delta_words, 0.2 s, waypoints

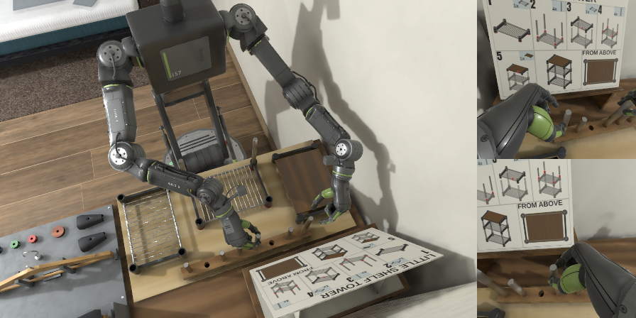R 50 1031 271, 66 75 1, 2 0 -100, 5, tips 15 33 125, 16 61 126, 6 43 74, -10 40 66, -21 39 60. L 247 1001 340, -57 78 -27, -42 0 91, 21, tips 15 -22 124, 15 -73 126, 7 -43 74, -10 -40 66, -21 -39 60. Base. Camera 1208, -1 88 47, 100 1 0

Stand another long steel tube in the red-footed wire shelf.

R right 0 close 5t501510496i501489496m500500497r500500497l500500498 L right 0 tipaway 0 close 1t500500500i500500500m500500500r500500500l500500499 B500500500
